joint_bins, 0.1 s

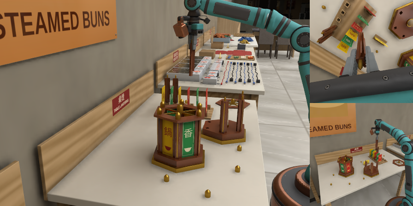R joints -1 13 64 0 103 -55, 770 7 387, 0 -1 -100, -82 57 -1, 17. Camera 417 1602 580, 32 -90 -29, -94 -33 0

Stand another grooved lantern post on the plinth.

121 123 138 128 124 112 0
